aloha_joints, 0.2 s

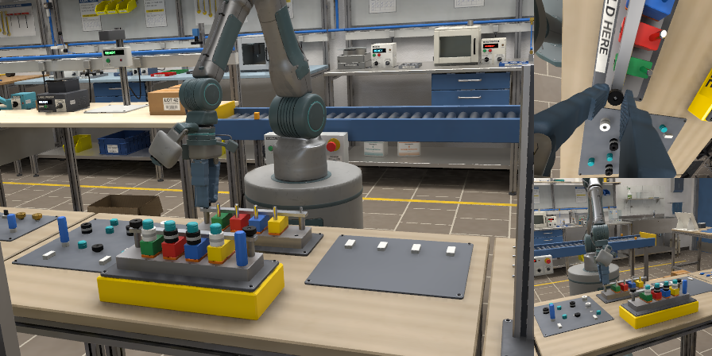R joints 26 12 131 4 29 73, 409 -175 82, 14 -3 -99, 97 -21 15, 23. Torso joints 115. Base. Camera 1765 273 496, -95 -20 -25, -19 98 -6
[0.455, 0.214, 2.286, 0.078, 0.500, 1.267, 0.25, 0.115, 0.000, 0.000, 0.000]

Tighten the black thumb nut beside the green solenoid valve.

[0.446, 0.214, 2.288, 0.037, 0.486, 1.432, 0.15, 0.115, 0.000, 0.000, 0.000]
